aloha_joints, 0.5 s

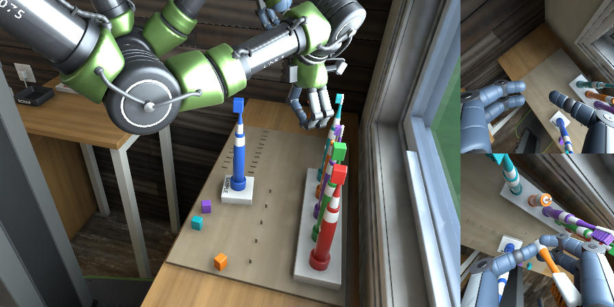R joints -30 34 73 29 -104 100, 575 90 230, 9 -18 -98, 46 -87 20, 0, tips 0 -8 128, 12 12 131, -12 5 129. L joints 10 10 130 21 -105 116, 527 304 348, 27 35 -90, 57 -81 -15, 33, tips 0 25 129, 12 -25 130, -12 -25 131. Torso joints 763. Base. Camera 446 -545 623, -4 80 -60, 100 5 1
[0.174, 0.167, 2.277, 0.366, -1.834, 2.026, 0.26, 0.000, 0.025, 0.129, 0.012, -0.025, 0.130, -0.012, -0.025, 0.131, -0.519, 0.601, 1.274, 0.515, -1.823, 1.746, 0.00, 0.000, -0.008, 0.128, 0.012, 0.012, 0.131, -0.012, 0.005, 0.129, 0.763, 0.000, 0.000, 0.000]

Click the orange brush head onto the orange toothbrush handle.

[0.174, 0.165, 2.281, 0.367, -1.835, 2.027, 0.26, 0.000, 0.025, 0.129, 0.012, -0.025, 0.131, -0.012, -0.025, 0.131, -0.484, 0.814, 0.872, 0.474, -1.682, 1.612, 0.00, 0.000, 0.000, 0.124, 0.012, -0.001, 0.124, -0.012, 0.003, 0.129, 0.763, 0.000, 0.000, 0.000]
